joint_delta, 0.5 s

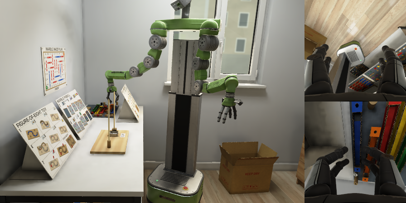R joints 97 19 27 39 33 -113 4, 2 -670 867, -7 12 -99, 44 -89 -14, 33, tips 18 -25 147, 18 25 146, -18 25 147, -18 -25 147. L joints 50 -25 24 112 123 144 -131, 245 396 924, 0 0 -100, 91 -41 0, 126, tips 18 74 147, 18 -74 147, -18 -74 147, -18 74 147. Torso joints 835. Base. Camera 1772 505 1350, -89 -39 -22, -41 91 4

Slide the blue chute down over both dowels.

R505503493499494512489500t500500499i500500500m500500499r500500499 B500500500
